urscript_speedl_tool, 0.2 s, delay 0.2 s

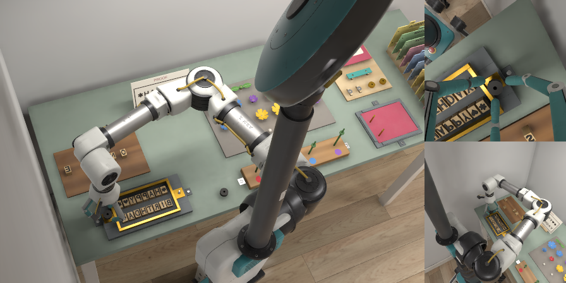R -137 1529 631, 0 100 0, -76 0 65, 39, tips 0 -26 199, 22 13 199, -23 13 200. Base. Camera 1572, 10 86 50, 99 -11 0

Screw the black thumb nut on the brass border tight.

speedl(in_tool([0.003, 0.001, 0.004, 0.00, 0.00, -2.06]), a=5)
rq_move(198)
set_thumb([0.000, 0.000, 0.000])
set_index([0.000, 0.000, 0.000])
set_middle([0.000, 0.000, 0.000])
set_base([0.000, 0.000, 0.00])
